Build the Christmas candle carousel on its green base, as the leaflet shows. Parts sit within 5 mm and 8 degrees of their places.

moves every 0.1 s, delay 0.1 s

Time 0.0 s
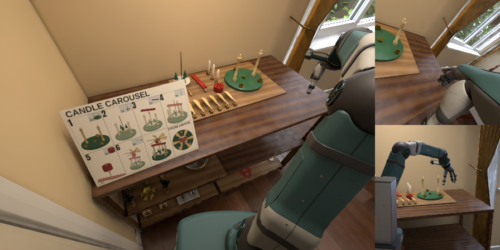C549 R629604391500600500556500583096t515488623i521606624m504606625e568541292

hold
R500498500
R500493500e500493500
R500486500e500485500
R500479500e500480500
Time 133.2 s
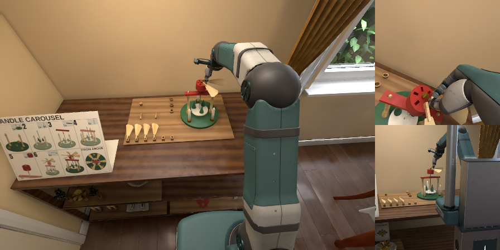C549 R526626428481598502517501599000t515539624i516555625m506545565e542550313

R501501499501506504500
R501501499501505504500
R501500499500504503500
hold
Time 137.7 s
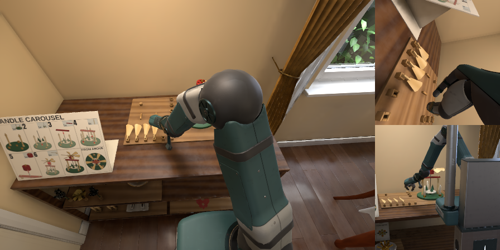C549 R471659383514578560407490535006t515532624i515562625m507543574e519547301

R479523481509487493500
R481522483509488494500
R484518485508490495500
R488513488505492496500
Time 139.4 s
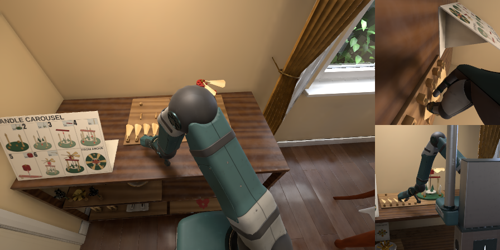C549 R458678378507563577400500509006t515532624i515562625m507543574e506561310

R501505506
R500502503
hold
hold
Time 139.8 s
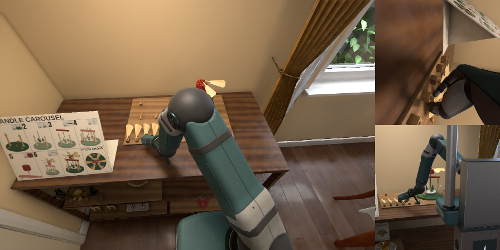C549 R459681381508563577401500510006t515532624i515562625m507543574e505564312

Rt501505500i501495500
hold
Ri500495500
Rt500504500i500495500
Rt500504500i501495500
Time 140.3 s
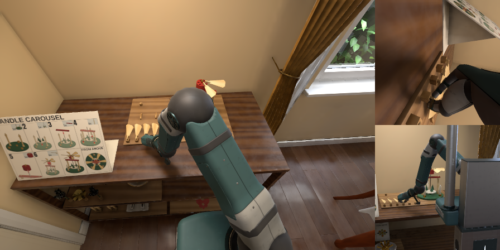C549 R458681381508563577401500510000t515536624i516558626m507543574e505564312

Rt500504500i501494500
Rt500502499i500496499
Rt501505498i501493497m500500499
Rt501509497i502490496m500500497
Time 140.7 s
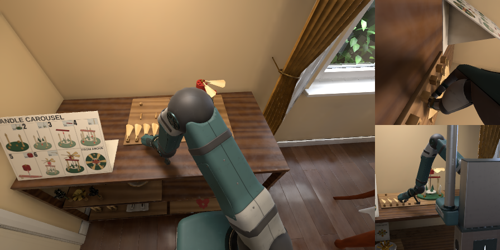C549 R458681380508563577401500510000t515538625i516555626m507543574e505564312

Rt501506498i501494498
Rt500503499i500497499m500500497
Rm500500497
Rm500500497
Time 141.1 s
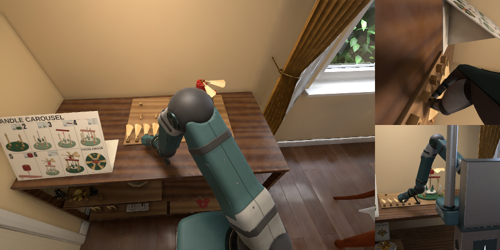C549 R458681381508563577401500510000t515538624i516554626m507544571e505564312

Rt501505498i501495498
R500496500m500500498
R501491500t501506498i501494498
R501483501m500501498
